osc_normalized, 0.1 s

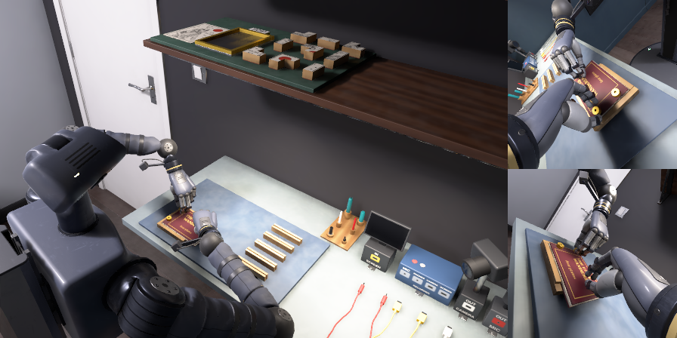R 460 131 54, 29 47 -84, 43 72 55, 4, tips 15 38 124, 23 56 126, 6 56 125, -10 40 66, -22 39 59. L 480 257 57, 0 1 -100, 15 99 1, 23, tips 15 -28 125, 24 -66 125, 6 -66 126, -10 -40 66, -21 -39 59. Base. Camera -145 -678 1002, 60 56 -57, 69 -72 3

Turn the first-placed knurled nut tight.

[0.000, 0.000, 0.000, 0.000, 0.000, 0.000, 0.73, 0.000, 0.000, 0.000, 0.000, 0.000, 0.000, 0.000, 0.000, 0.000, 0.000, 0.000, 0.000, 0.000, 0.000, 0.000, -0.001, 0.004, -0.002, -0.001, 0.004, 0.298, 0.51, 0.000, 0.000, 0.000, 0.000, 0.000, 0.000, 0.000, 0.000, 0.000, 0.000, 0.000, 0.000, 0.000, 0.000, 0.000, 0.000, 0.000, 0.000]
